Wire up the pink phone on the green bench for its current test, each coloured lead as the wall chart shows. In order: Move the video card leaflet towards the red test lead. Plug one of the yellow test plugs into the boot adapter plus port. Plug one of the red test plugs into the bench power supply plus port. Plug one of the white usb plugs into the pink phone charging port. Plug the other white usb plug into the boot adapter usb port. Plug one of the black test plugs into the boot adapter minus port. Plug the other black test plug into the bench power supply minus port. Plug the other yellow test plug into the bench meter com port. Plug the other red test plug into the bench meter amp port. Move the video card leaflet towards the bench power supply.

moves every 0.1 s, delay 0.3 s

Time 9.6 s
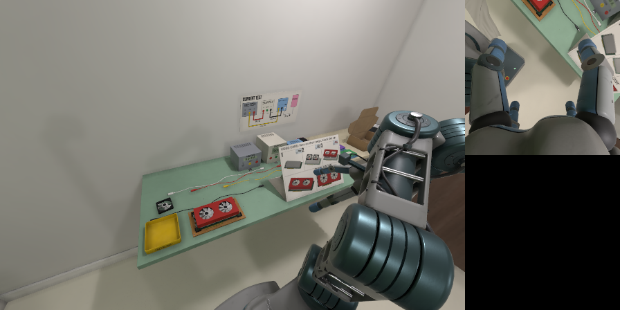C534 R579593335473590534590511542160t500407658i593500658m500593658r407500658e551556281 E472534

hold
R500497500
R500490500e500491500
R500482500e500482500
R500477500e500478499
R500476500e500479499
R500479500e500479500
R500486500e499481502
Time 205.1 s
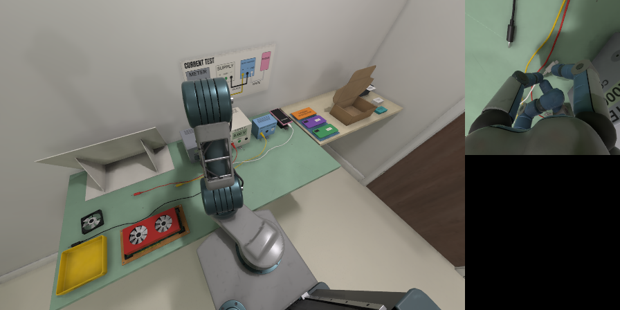C551 R484671377507600500497500600000t500489659i536500657m500504654r523500598e489552330 E472551

Rt500491499m500507500
Rm500507501
Rm500509502
Rm500510502
hold
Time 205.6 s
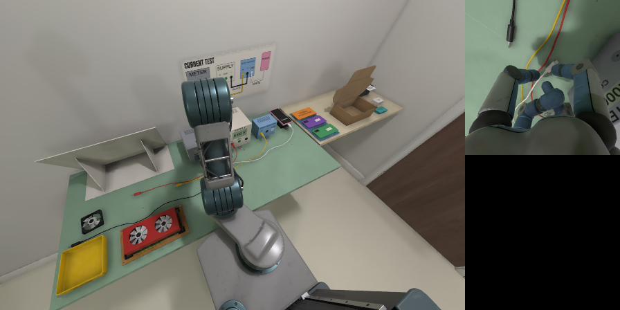C551 R484671377507600500497500600013t500479657i536500657m500511655r523500598e489552330 E472551

hold
hold
hold
R500507502500498501500
R499515504500497502500
R499516504499497502500
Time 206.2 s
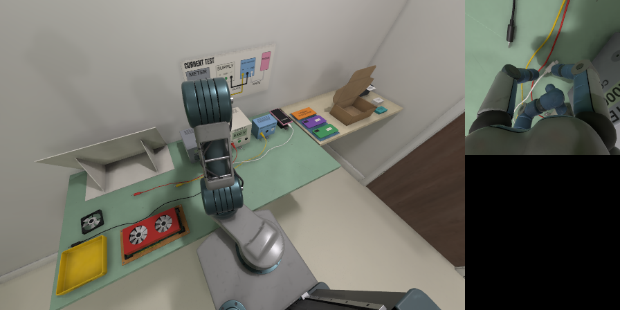C551 R484671377507600500497500600025t500478657i536500657m500522657r523500598e489552330 E472551

R500511502
R501508500
R500507500
R499505500
R498502500
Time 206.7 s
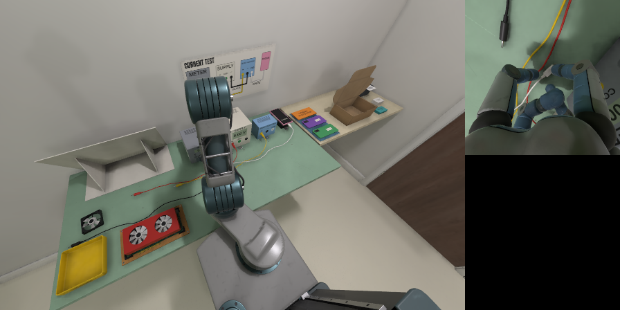C551 R484676379505600500493501600025t500478657i536500657m500522657r523500598e489554336 E472551

R498502500
R498502500
hold
hold
hold
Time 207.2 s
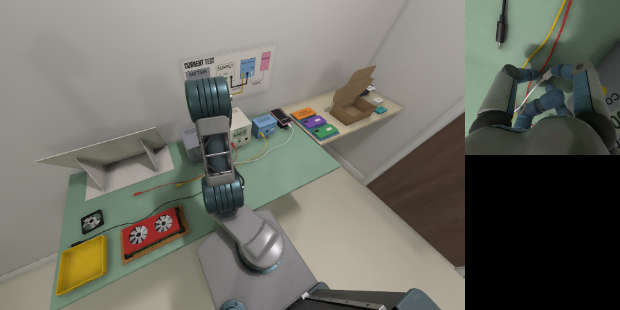C551 R483678379505600500493501600025t500478657i534500657m500522657r523500598e488555338 E472551

R500501500500500502500
R500502500500500503500
R500502500500500502500
R500501500500500501500
hold
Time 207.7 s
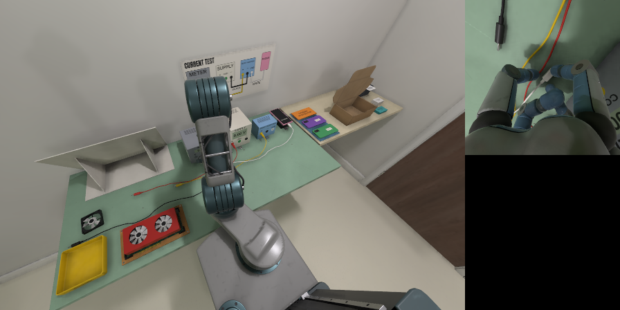C551 R483679379504600500493500600025t500478657i534500657m500522657r523500598e489555338 E472551

hold
hold
R499501500500500500500
hold
hold
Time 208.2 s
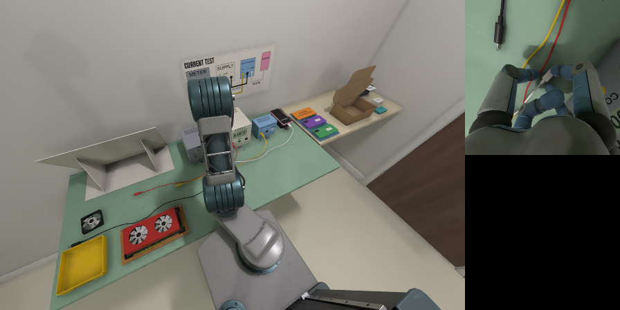C551 R483679379501600500493500600025t500478657i534500657m500522657r523500598e490555338 E472551

hold
R500500500500500498500
R499499500500500496500
hold
hold
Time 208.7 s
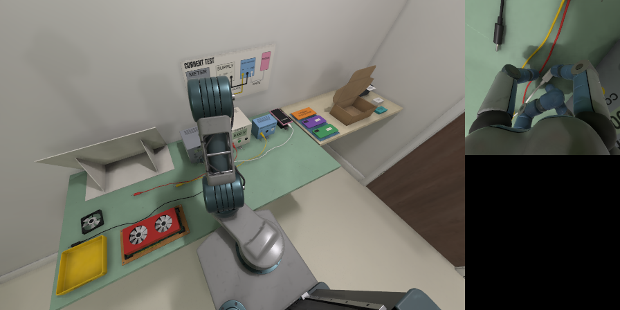C551 R483679379501600500493500600025t500478657i534500657m500522657r523500598e490555338 E472551

hold
hold
hold
hold
hold
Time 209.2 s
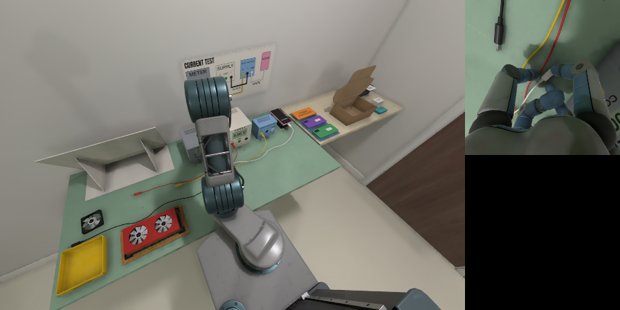C551 R483679379504600500493500600025t500478657i535500657m500522657r523500598e488555338 E472551

R500497500
R500494500
R501493500
R500493500
hold
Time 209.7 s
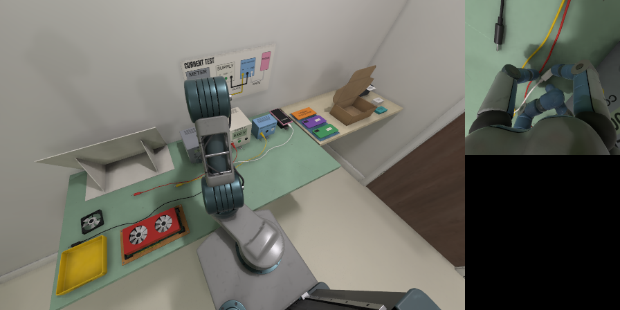C551 R483678379505600500493500600025t500478657i535500657m500522657r523500598e488555337 E472551

R500498500
hold
hold
R502501500500498501500
R504502501500497503500
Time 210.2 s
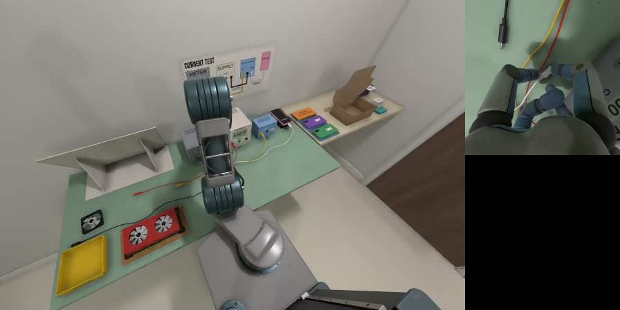C551 R483675379505600500493500600025t500478657i535500657m500522657r523500598e489554335 E472551

R504504501
R502506500
R499507500
R499507500
R499504500
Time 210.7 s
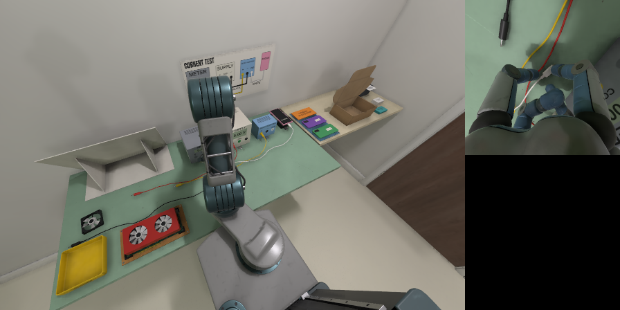C551 R484677379502600500491500600025t500478657i535500657m500522657r523500598e490554336 E472551

R498502499
hold
R498501500
hold
R499501499
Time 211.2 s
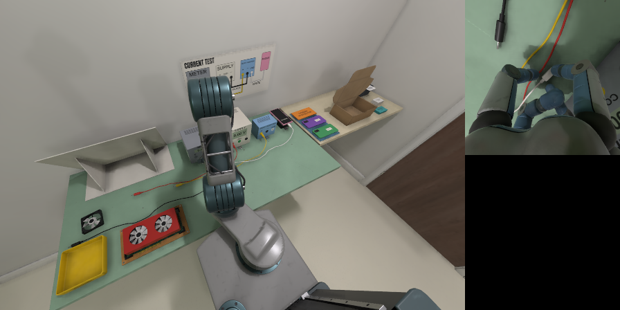C551 R483679379502600500491500600025t500478657i535500657m500522657r523500598e490555338 E472551

hold
hold
hold
hold
R500500500500500498500
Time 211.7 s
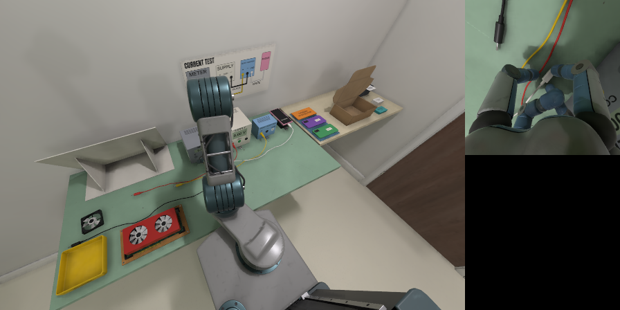C551 R483679379502600500491500600025t500478657i535500657m500522657r523500598e490555338 E472551

R500500500501500496500
R500500500
R500500500
hold
hold
hold
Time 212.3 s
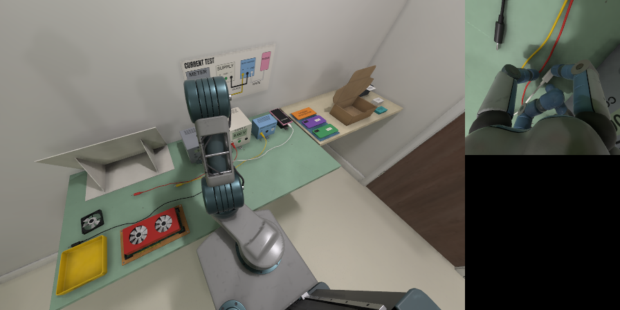C551 R483679379505600501491500600025t500478657i535500657m500522657r523500598e488555338 E472551

hold
Rt500509500m500493500
Rt500510501
Rt500510500m500493500
Rm500492499
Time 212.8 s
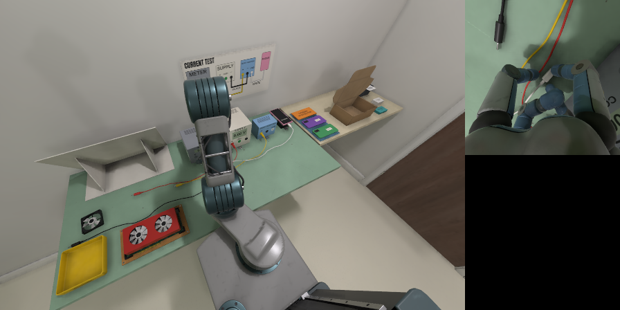C551 R483679379505600501491500600025t500478657i535500657m500522657r523500598e488555337 E472551

Rt500505499m500491498
Rt500507498m500491498
Rt500509496m500490496
Rt500510495m500489495
Rt500510494i499500500m500490496
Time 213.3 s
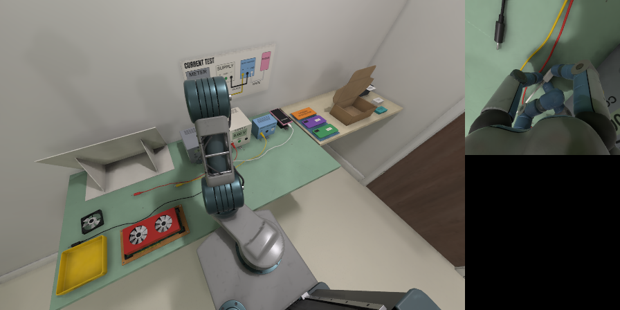C551 R483679379505600501491500600006t500488659i535500657m500514658r523500598e488555337 E472551

hold
hold
R499496500
R499491500
R500488500t500498501
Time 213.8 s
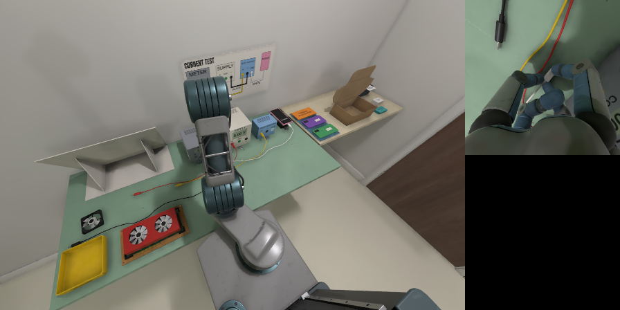C551 R483679379505600501491500600002t500492657i536500657m500513659r523500598e488555337 E472551

R500487500t500496501
R500488500t500496502
R500489500
R500493500t500504499
R500497500t500509496m500493497
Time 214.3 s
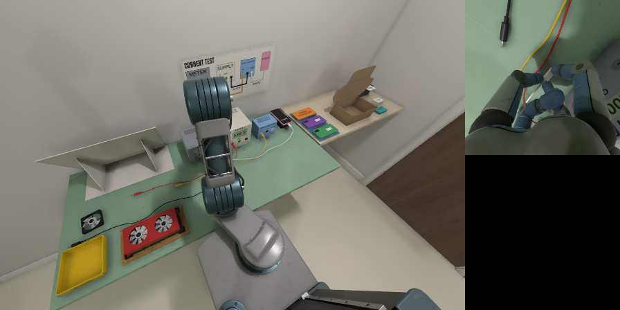C551 R483674379505600501491499600003t500488658i535500657m500511658r523500598e489553333 E472551

hold
R500500501
Rt500506497
Rt500508495
Rt500510493i493500500
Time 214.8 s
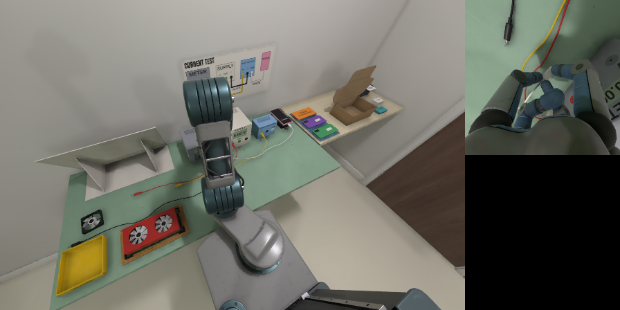C551 R483671379505600501491500600002t500487659i535500657m500509658r523500598e490552331 E472551

Rt500512492
Rt500513493
Rt500514494i493500499
Rt500513495i489500498
Rt500511497i488500498
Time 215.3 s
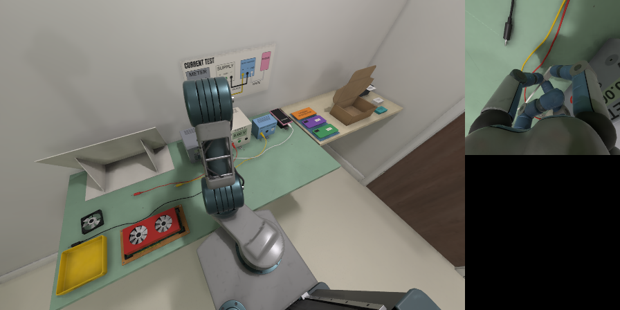C551 R483671379505600501491500600001t500490657i532500658m500510659r523500598e489552331 E472551

hold
Rt500496501i498500499
Rt500493500i507500500
Rt500491500i507500499
Rt500495497i504500499
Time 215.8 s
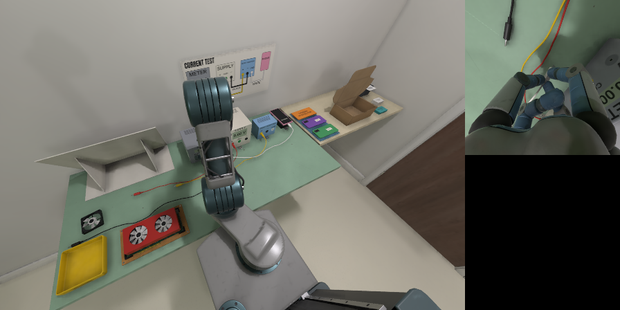C551 R483671379505600501491500600001t500494658i524500658m500514660r523500598e489552331 E472551

Rt500502496i501500500m500493496
Rt500510496i499500501m500493497
hold
Rt500508501
Rt500509500
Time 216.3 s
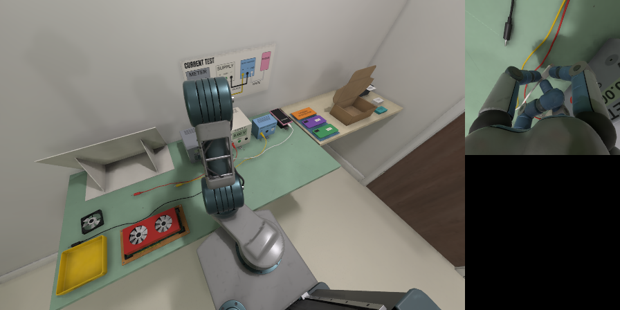C551 R483671379505600501491500600003t500483657i530500657m500505656r523500598e489552331 E472551

Rt500509500
Rt500513497
R501499499t500515494
R507494496500502501500t500515490
R515488491499504502500
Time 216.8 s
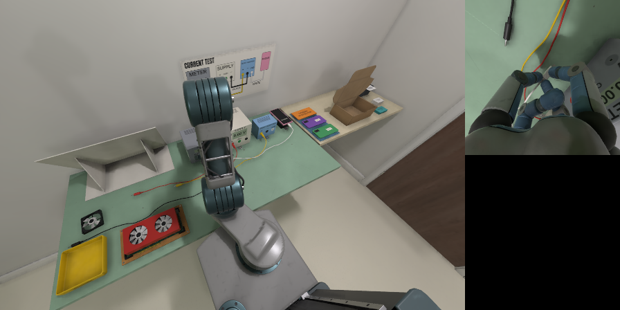C551 R483671379505600501491500600001t500488660i529500658m500508659r523500598e489552331 E472551

R523482487499506503500
R528478485500508504500
R534477486500511504500e512494469
R538479489500512505500e505497475
R542485496500513506500e503499488
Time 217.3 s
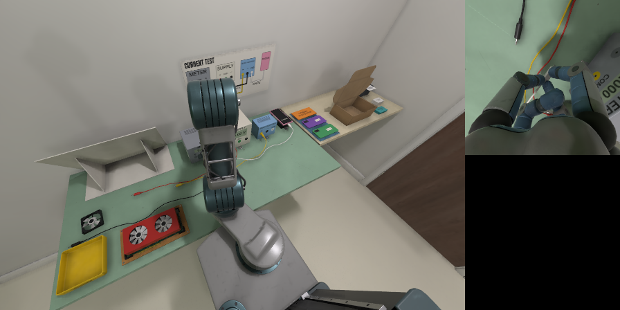C551 R488666375503600500496500600000t500494657i529500658m500513661r523500598e494550325 E472551

R546490503501515506500e507500501
R548493509501516506500e514501511
R548496511502516506500e521501517
R547498513502516506500
R546499515502516507500
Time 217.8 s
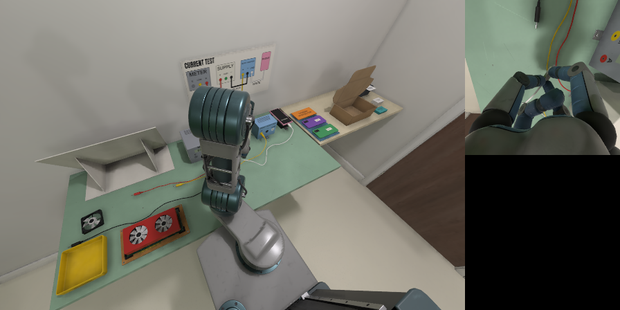C551 R509657372492600503519499598000t500495656i529500658m500514661r523500598e498548315 E472551

R545500517503515507500
R544501518504515506500
R542502520504515505500
R540503522504514505500
R539504524504513505500
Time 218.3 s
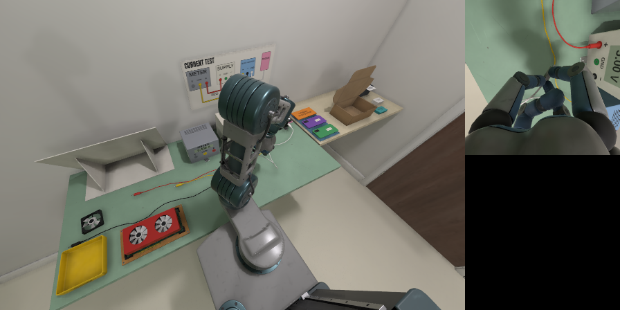C551 R534655379482598510547500588000t500495656i529500658m500514661r523500598e513549325 E472551

R538504525504513504500
R537505525505514504500
R536505526505513504500
R534506530504513505500
R531508534503513506500
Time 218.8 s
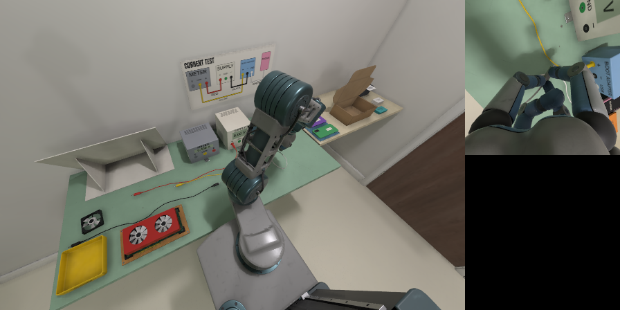C551 R555657392477595521568500573000t500495656i529500658m500514661r523500598e532553336 E472551

R525510540502512508500
R519511544501511510500
R511514541500508508500
R503516535500506506500
R496516527
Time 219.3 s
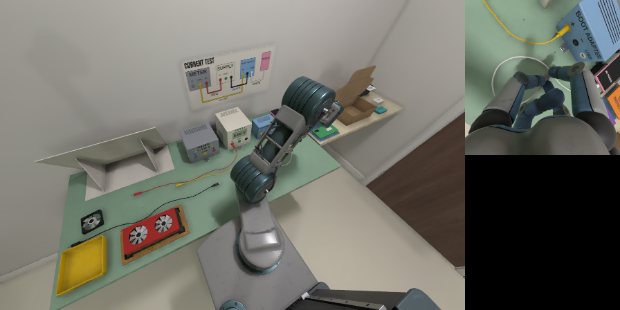C551 R573661409473591532583505555000t500495656i529500658m500514661r523500598e552561346 E472551

R493515519
R495510510
hold
hold
hold
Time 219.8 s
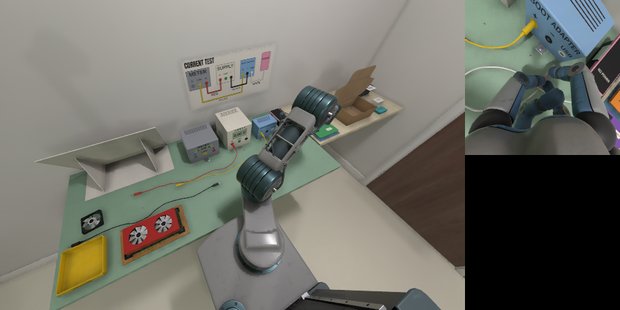C551 R574669426468588534587514547000t500495656i529500658m500514661r523500598e562573357 E472551

R499500500
Rt500493502m500497497
Rt500489504m500495497
Rt500486504
Rt500495502
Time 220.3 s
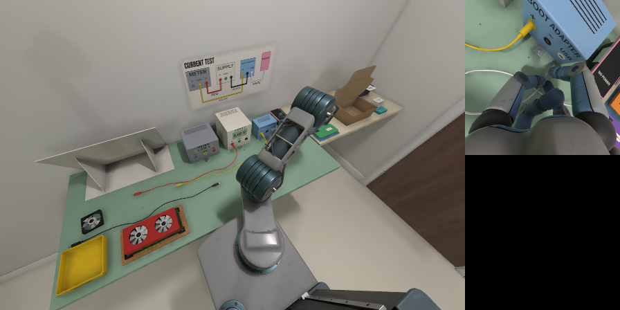C551 R574670427468588534587513547000t500495656i529500658m500514661r523500598e562573357 E472551

Rt500504499
Rt500507498
Rt500505498
Rt500503499
hold
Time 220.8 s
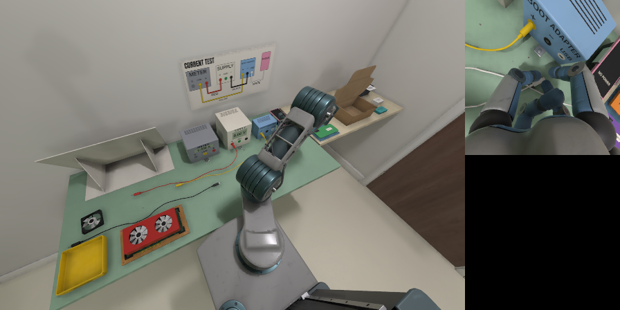C551 R574670427468588534587513547005t500485659i529500658m500509658r523500598e562573357 E472551

hold
Rt500490499i508500499m500507500
Ri508500499
Rt500490500i506500500m500507500
Rm500507500
Rm500507500
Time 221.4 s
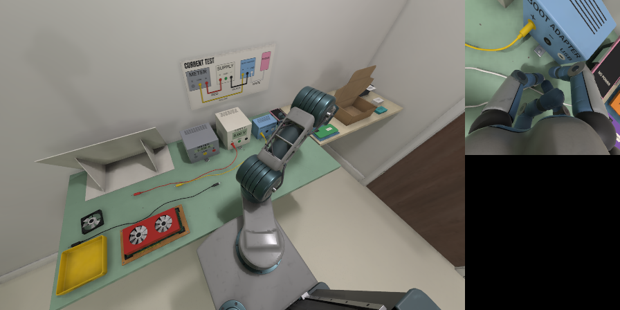C551 R574670427468588534587513547003t500488657i530500658m500510658r523500598e562573357 E472551

Ri501500500
hold
hold
Rm500500499
hold
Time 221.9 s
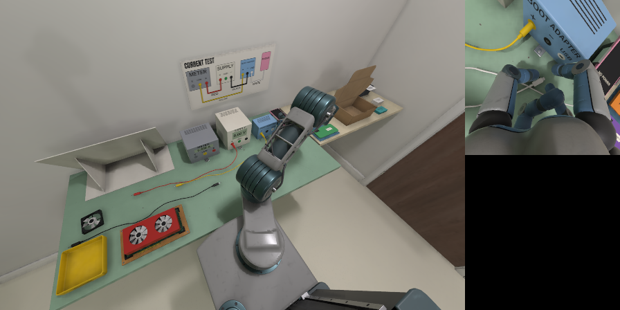C551 R574670427468588534587513547023t500478657i536500657m500521658r523500598e562573357 E472551

hold
R502498497498502498500t500485500i499500500m500515500r464500551
R503497494494504496500r441500559
R503497491491506495500t500489500
R503497491489507494500r464500518
R502499493488508492500
R500500496488509491500
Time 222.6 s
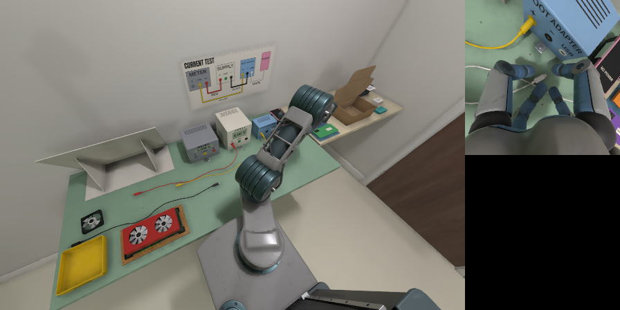C551 R575669425473591531590513543049t500465657i536500657m500534657r487500648e560572357 E472551

R498502498487509491500
R499503499487509492500
R499503499487508492500
R499503499488507492500
R498502500491506493500
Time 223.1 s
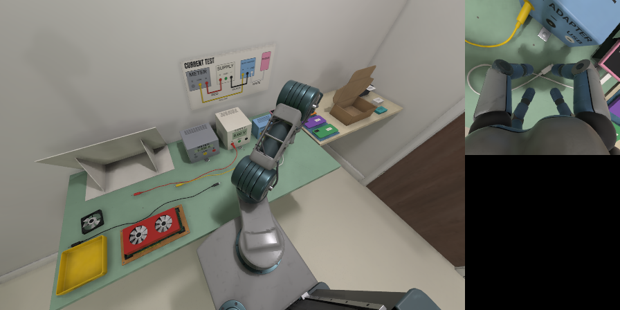C551 R576669421489599513596507526054t500464658i536500657m500537657r464500657e550570360 E472551

R499502500493505495500
hold
hold
hold
hold
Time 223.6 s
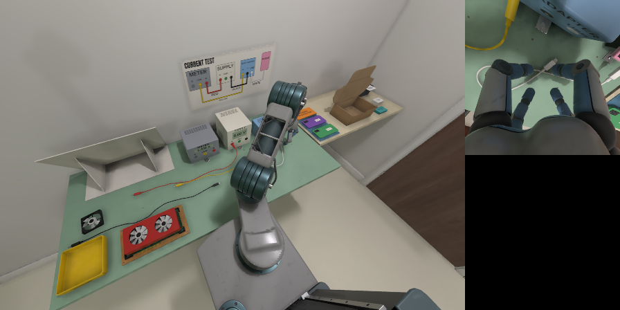C551 R576671420500600496599500514054t500464658i536500657m500537657r464500657e544573366 E472551

Rt500511500m500493501r507500501
Rt500514500
Rm500493501r515500495
Rm500491499r515500494
Rm500492499r515500494
Rr514500493
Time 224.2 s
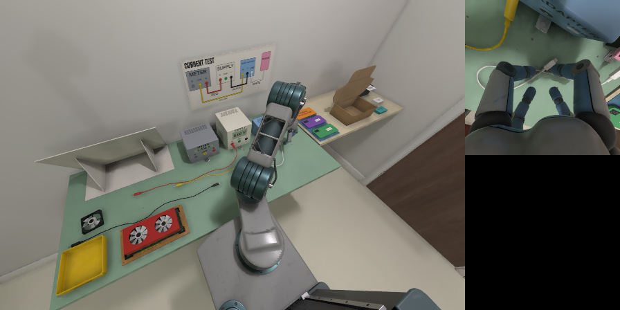C551 R576671420500600496599500514040t500473658i536500657m500532658r468500658e544573367 E472551

Rr514500492
Rr514500491
Rr513500491
Rr512500490
Rr512500490
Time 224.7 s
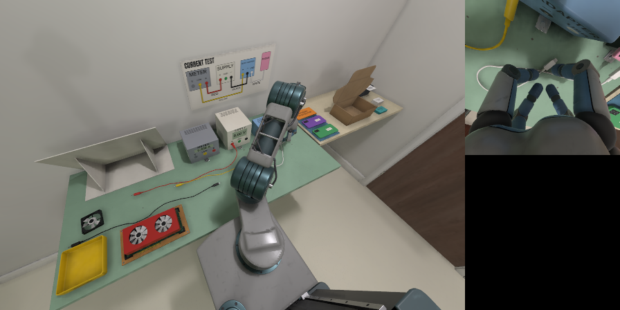C551 R576671420500600496599500514026t500478658i536500657m500523657r490500649e544573367 E472551

Rr511500489
Rr508500495
Rr510500488
Rr509500488
Rr509500487
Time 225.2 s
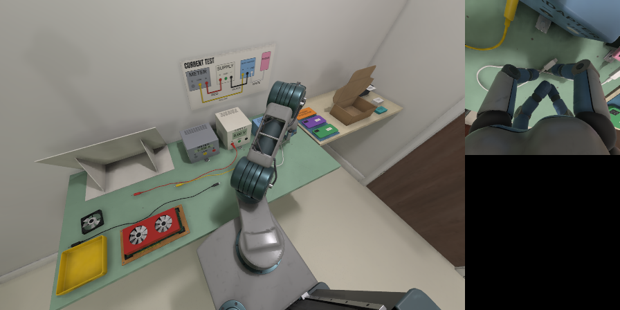C551 R576671420500600496599500514026t500478658i536500657m500522657r509500634e544573367 E472551

Rr507500488
Rr504500490
Rr502500492
Rr501500493
Rr500500494
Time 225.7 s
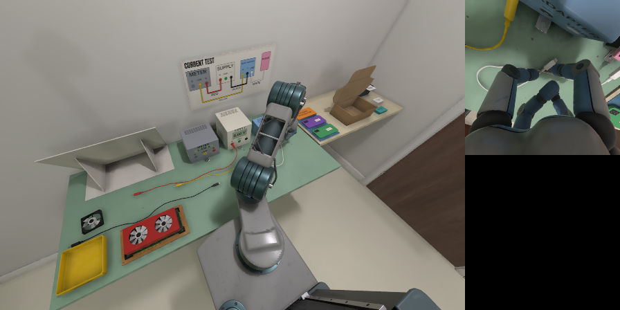C551 R576671420500600496599500514026t500478658i536500657m500522657r522500618e544573367 E472551

Rr500500494
Rr500500494
Rr500500494
Rr499500494
R499502500500501500500
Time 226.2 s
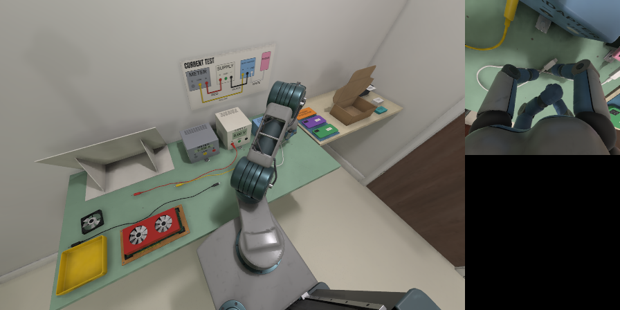C551 R576671420500600496599500514026t500478658i536500657m500522657r524500606e544573367 E472551

R497508502500503500500
R496514503499505500500r500500499
R497515503500504500500
R499513502500502500500
R500509500500501500500
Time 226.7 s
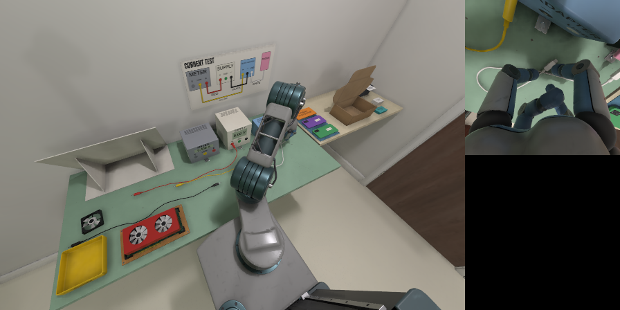C551 R575672421500600496599500512026t500478658i536500657m500522657r523500599e544574367 E472551

R500507500
R500505501
R499502502
R499502502
R499502502
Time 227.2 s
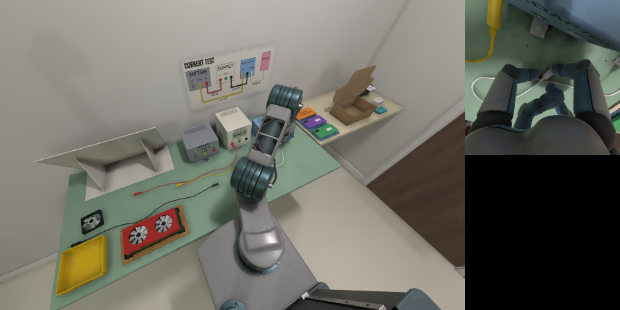C551 R575678421500600495600500508026t500478658i536500657m500522657r523500599e544577370 E472551

hold
R500501500
hold
hold
hold
